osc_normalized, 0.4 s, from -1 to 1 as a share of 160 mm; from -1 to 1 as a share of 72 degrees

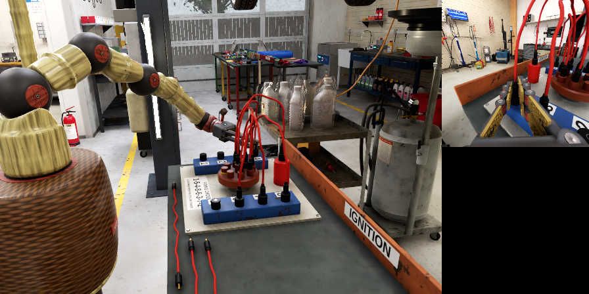R 654 450 103, 72 -67 -18, -68 -73 4, 13. Base. Camera 479 -814 548, 3 94 -34, 100 -5 -4

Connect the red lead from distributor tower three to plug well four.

[-0.013, -0.006, -0.023, 0.006, 0.007, 0.004, 0.57, 0.000, 0.000, 0.000]
